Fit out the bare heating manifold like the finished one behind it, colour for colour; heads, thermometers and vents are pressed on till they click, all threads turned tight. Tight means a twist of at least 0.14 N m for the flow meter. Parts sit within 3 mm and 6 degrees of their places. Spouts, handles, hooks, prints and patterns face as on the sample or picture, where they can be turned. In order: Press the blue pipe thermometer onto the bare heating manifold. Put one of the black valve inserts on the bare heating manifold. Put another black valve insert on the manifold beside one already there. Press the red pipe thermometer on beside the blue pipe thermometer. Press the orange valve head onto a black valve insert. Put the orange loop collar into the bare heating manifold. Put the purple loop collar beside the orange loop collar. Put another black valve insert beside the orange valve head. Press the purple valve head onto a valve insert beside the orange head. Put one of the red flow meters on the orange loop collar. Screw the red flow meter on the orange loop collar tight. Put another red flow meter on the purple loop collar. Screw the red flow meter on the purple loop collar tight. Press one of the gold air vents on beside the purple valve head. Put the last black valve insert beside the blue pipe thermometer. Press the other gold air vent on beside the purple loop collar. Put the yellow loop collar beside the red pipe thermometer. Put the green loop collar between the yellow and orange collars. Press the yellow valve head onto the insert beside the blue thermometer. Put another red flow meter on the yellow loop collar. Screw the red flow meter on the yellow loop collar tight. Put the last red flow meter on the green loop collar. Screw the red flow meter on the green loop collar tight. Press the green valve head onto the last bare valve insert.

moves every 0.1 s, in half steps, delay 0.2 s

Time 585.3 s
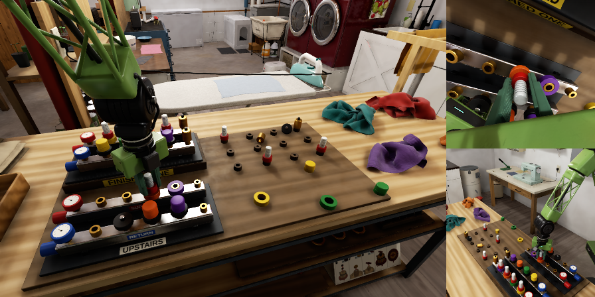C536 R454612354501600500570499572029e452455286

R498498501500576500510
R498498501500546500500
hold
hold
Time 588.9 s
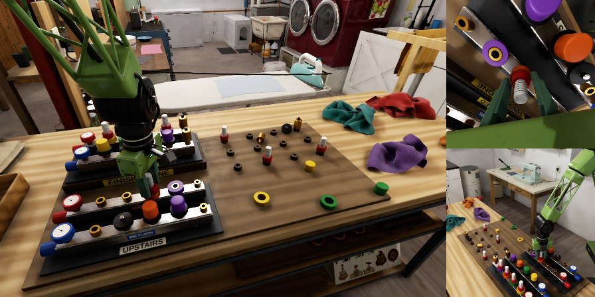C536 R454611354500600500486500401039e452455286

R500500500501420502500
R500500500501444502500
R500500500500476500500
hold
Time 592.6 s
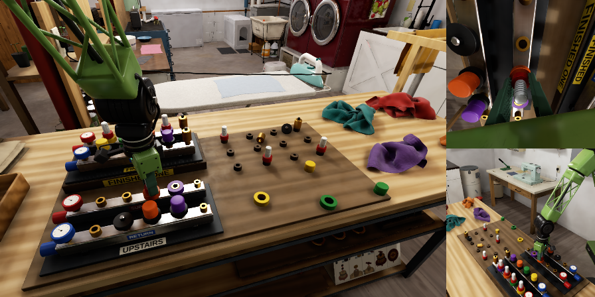C536 R454612354500600501451499587029e452455286

R498500501500584500500
R498500501500584500500
R498500501498582501500
R498500501500582500500
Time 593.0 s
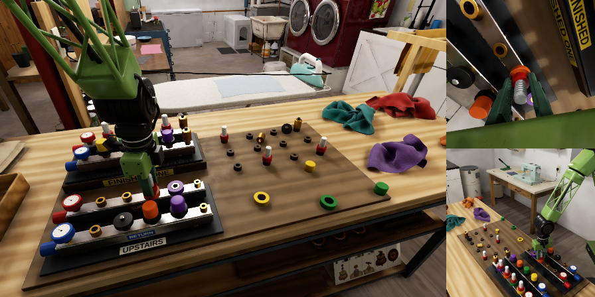C536 R454612354500600501511499599029e452455286

R498500501500584500500
R498500501498584501500
R498500501500584500500
R498498501500584500500
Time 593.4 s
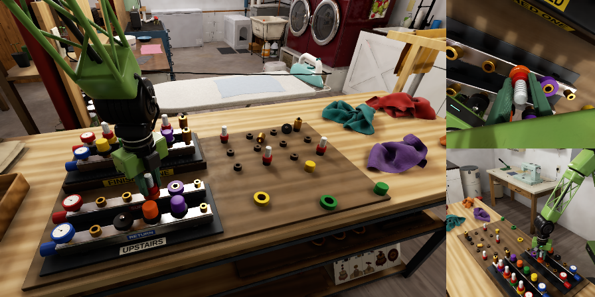C536 R454612354501600500566499575029e452455286

R498498501500582500510
R498498501500556500500
hold
hold
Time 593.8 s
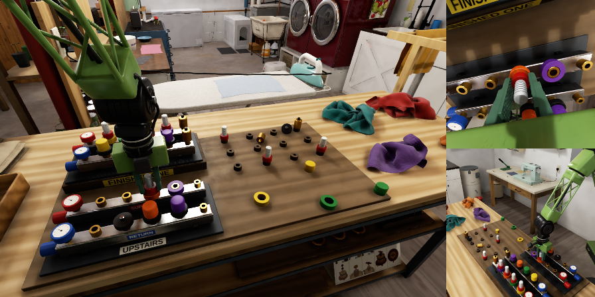C536 R454612354501600500597499523038e452455286

hold
R500502500500474500500
R500502500500440500500
R500500500500422500500
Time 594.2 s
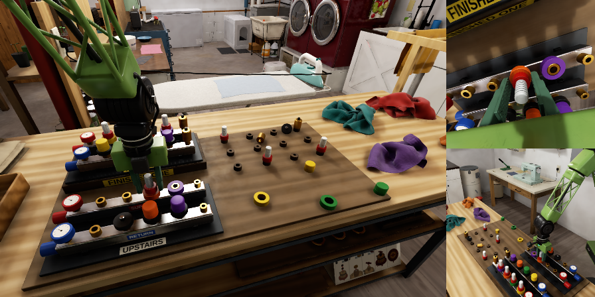C536 R454612354501600500597499523039e452455286

R500498500498418501500
R500500500498418501500
R501502502500418500500
R500500500501418502500
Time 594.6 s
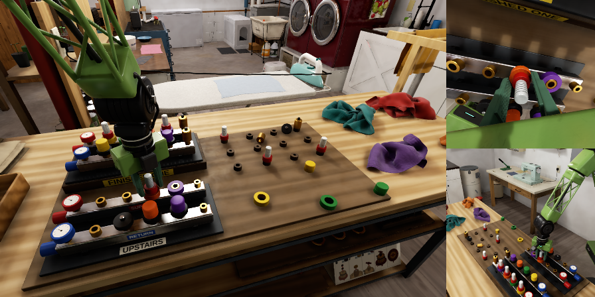C536 R454612354501600500569500572039e452455286

R500500500500418500500
R500500500500418500500
R500500500500418500500
R500500500500418500500
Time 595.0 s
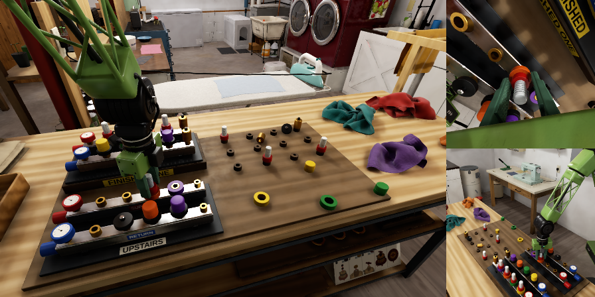C536 R454612354501600500507500600039e452455287

R500500500500418500500
R500500500500418500500
R500500500500418500500
R500500500500418500500
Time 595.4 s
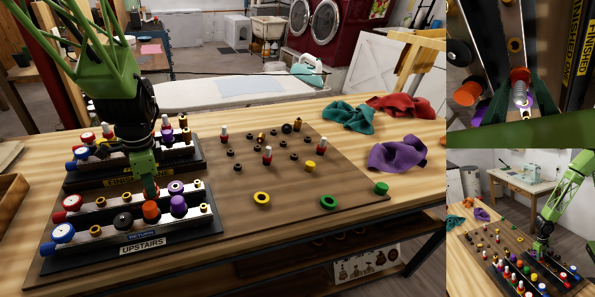C536 R454612354501600500454500589039e452455286

R500500500500418500500
R500500500498418501500
R500500500498416501500
R500500500500416500500
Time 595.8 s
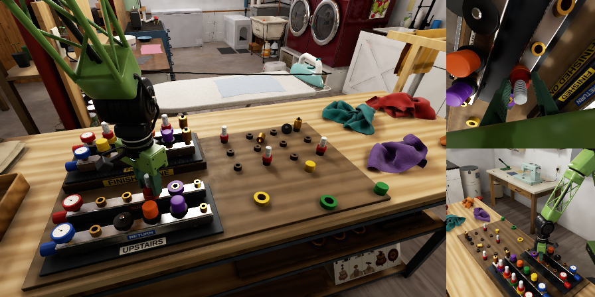C536 R454612354500600501411500546039e452455286

R500500500501418502500
R498500501500418500500
R500500500500418500500
R499498498500418500500
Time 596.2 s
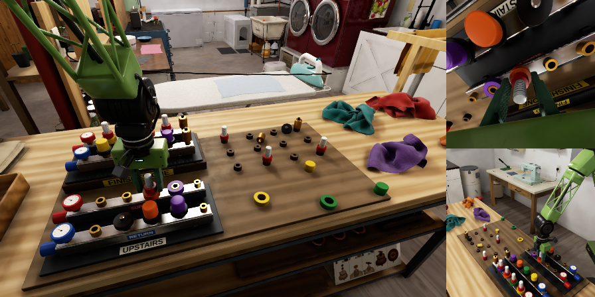C536 R454612354499600500401499486039e452455286

R502500499500418500500
R500500500500418500500
R500500500500418500500
R500500500500418500500
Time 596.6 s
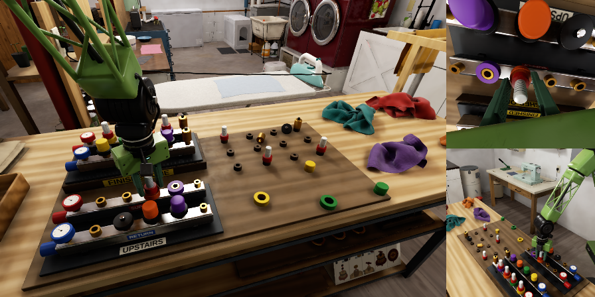C536 R454612354500600500433500426039e452455286

R500500500500418500500
R500500500500418500500
R500500500500418500500
R500500500500418500500
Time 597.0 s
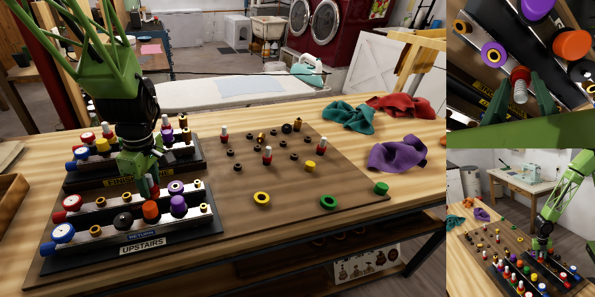C536 R454612354500600500481500402039e452455286

R500500500500418500500
R500500500500434500500
R500500500500466500500
hold
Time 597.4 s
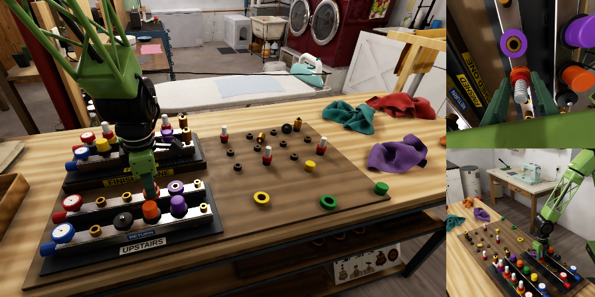C536 R454612354500600500544500410039e452455286

hold
R500500500500500500483
hold
hold
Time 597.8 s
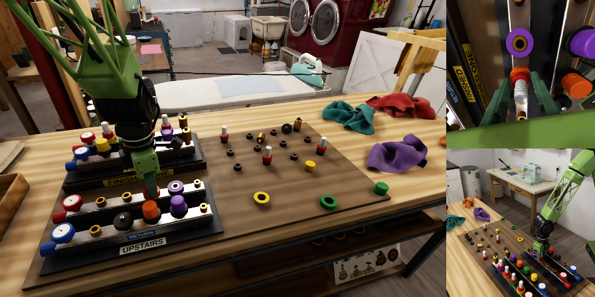C536 R454612354500600500548500412039e452455286

hold
hold
hold
R498500501500516500490
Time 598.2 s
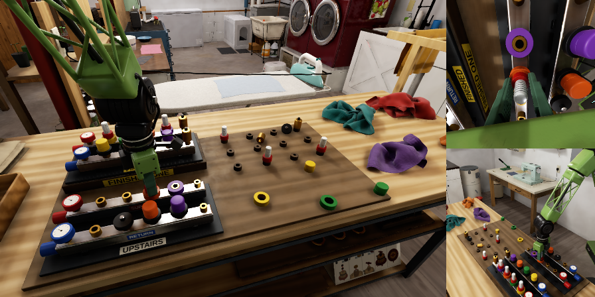C536 R454612354500600500548500412029e452455286

R498500501500548500500
R498500501500574500500
R498500501500582500500
R498500501500584500500
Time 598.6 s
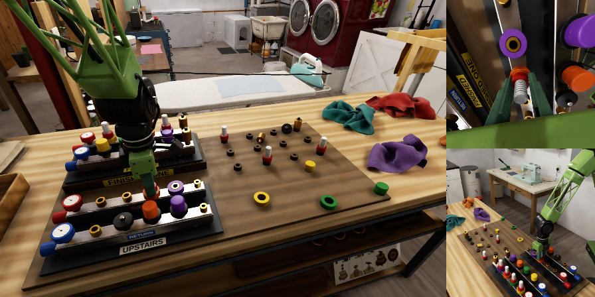C536 R454612354500600500527500404029e452455286

R498500501500584500500
R498500501500584500500
R498500501500584500500
R498500501500584500500
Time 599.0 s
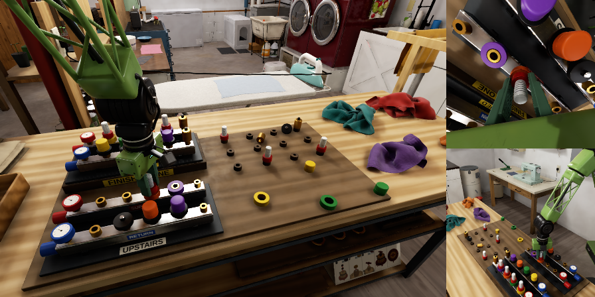C536 R454612354500600500466500406029e452455287

R498500501500582500500
R498500501500582500500
R498500501500584500500
R498500501500584500500
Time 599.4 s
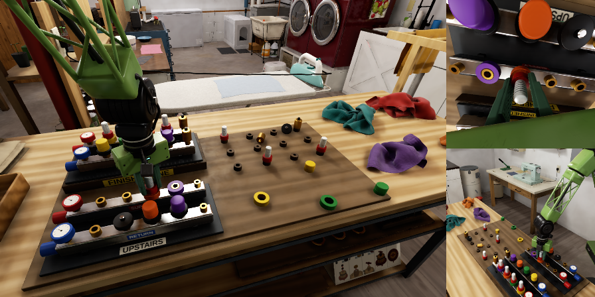C536 R454612354500600500418500442029e452455286

R498500501500584500500
R498500501500584500500
R498500501500584500500
R498500501500584500500
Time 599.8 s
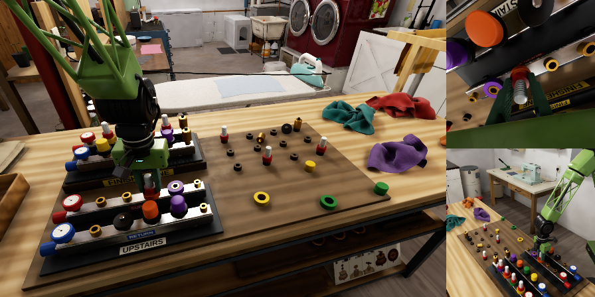C536 R454612354500600500400500501029e452455286

R498500501500584500500
R498500501500584500500
R498500501500584500500
R498500501500584500500
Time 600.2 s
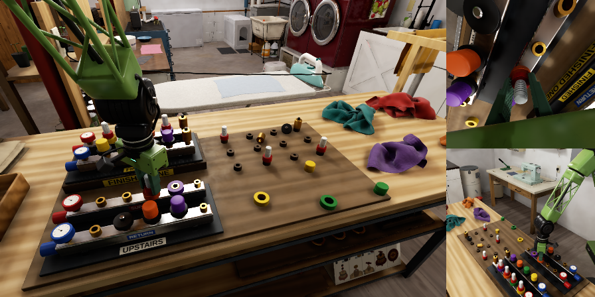C536 R454612354500600501419500559029e452455286

R498500501500584500500
R498500501500582500500
R498500501500568500500
R498500501500552500500
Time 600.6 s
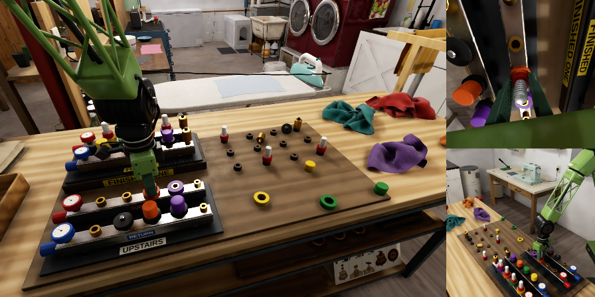C536 R454612354500600501467499595029e452455286

R498500501500532500500
hold
hold
R501500502500504500510
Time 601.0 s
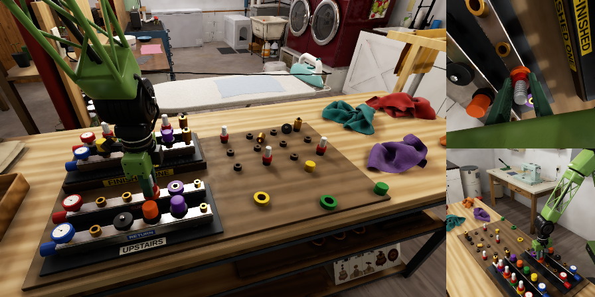C536 R454612354500600500496500600029e452455287

hold
hold
hold
R500498500500502500500
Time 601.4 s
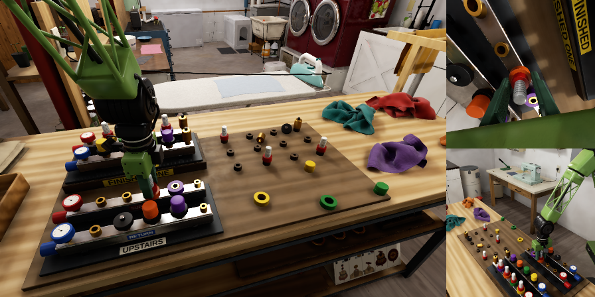C536 R454612354500600500497500600039e452455287

R500480500
R499460498
R499442498
R503434503500498500504
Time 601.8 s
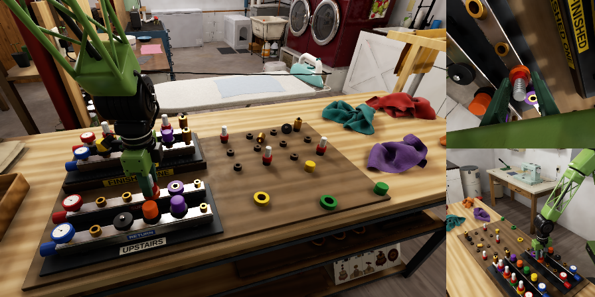C536 R454609354500600500499500600039e452454285

R535444516500480500500
R571464532500460500500
R593486542498448501500
R595498543500440500500
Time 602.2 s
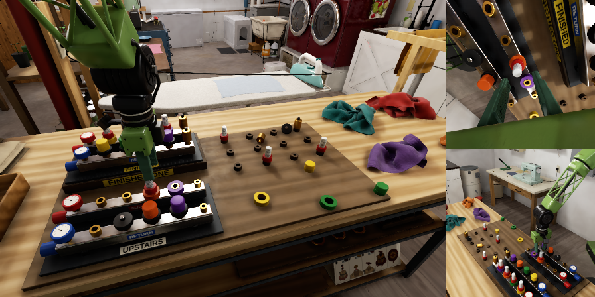C536 R459597356500600501488499599043e453450276

R598504544500436500500
R598506544500436500500
R600506544500434500500
R600506544502434499500
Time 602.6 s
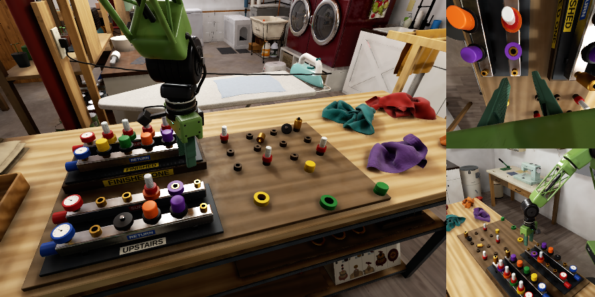C536 R482596367499600500441500581043e466454284

R600506544502434499500
R598506544501434497500
R598506544499434498500
R598506544500434500500
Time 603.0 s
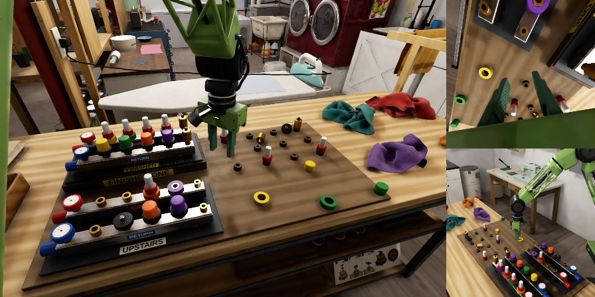C536 R501597375499600500413499549043e474458290

R600506546502434499500
R600506544502434499500
R598506544500432500500
R600508544500432500500
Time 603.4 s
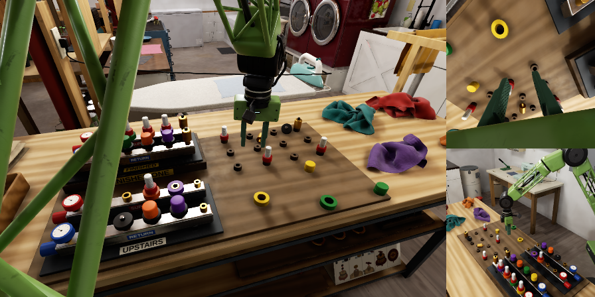C536 R523598385499600500400499501043e486465298

R600506544502434499500
R598504544502434499500
R599506546501434497500
R600508546501434497500
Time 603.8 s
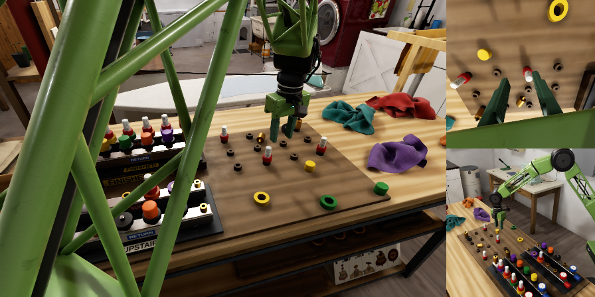C536 R544599395499600500412499453043e499474306

R600506544500434500500
R600506544500436500500
R596512545502440499500
R590518541502446499500
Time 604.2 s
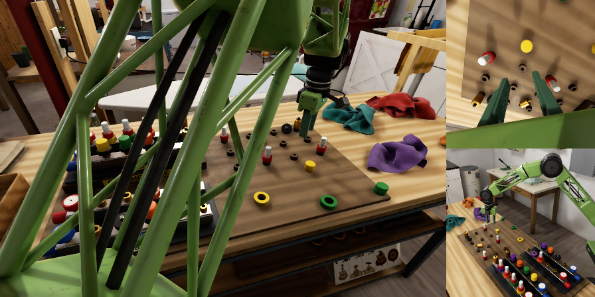C536 R566601405499600499445499417043e511486315

R566528529502464499500
R534534514
R510526504
R501516502
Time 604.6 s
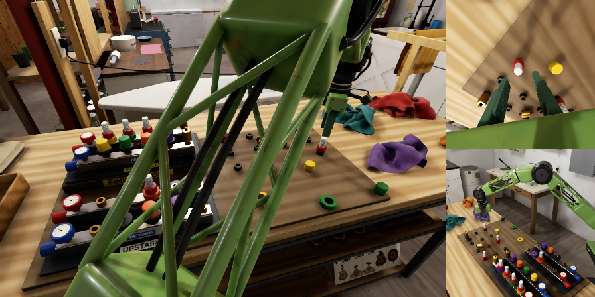C536 R583606412499600500475499403043e523499322

R498508501
hold
hold
hold
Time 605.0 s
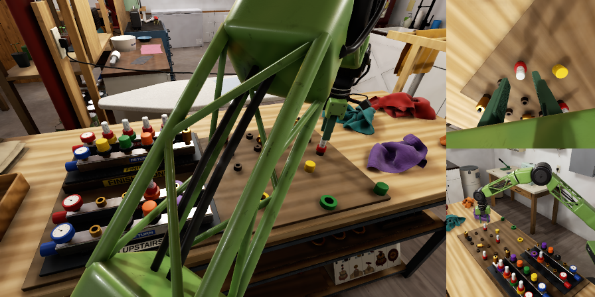C536 R583609412500600500475500403043e524502323

R502520499
R502540499499498498500
R502552499
R500548500
R502540499
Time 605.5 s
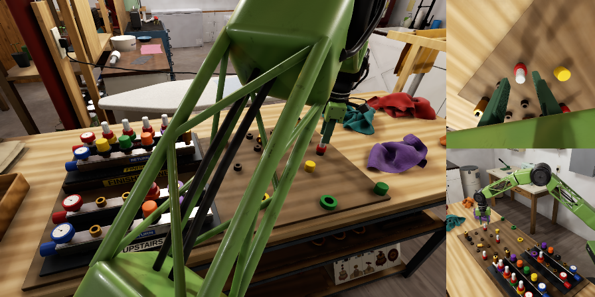C536 R583613412500600500475500403043e525503324

R500530500
R500518500
R500512500
R500506500
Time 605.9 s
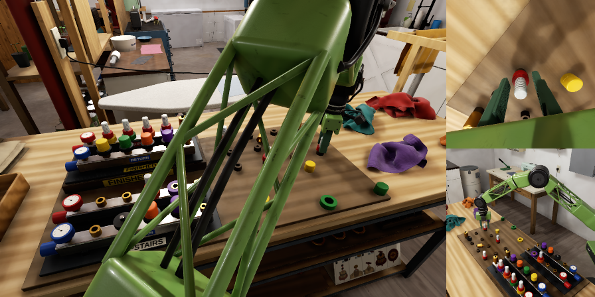C536 R583622412501600500475500403043e526506326

R500502500
R500502500500500500476
hold
hold
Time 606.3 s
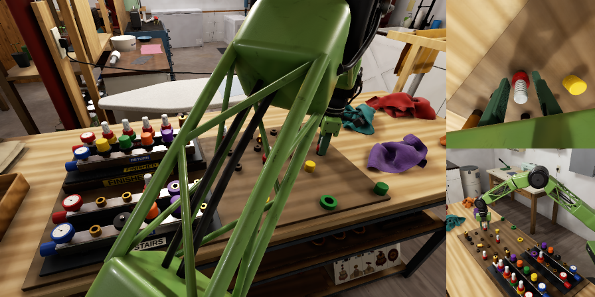C536 R583623412501600500475500403043e527507327

hold
hold
hold
R500496500
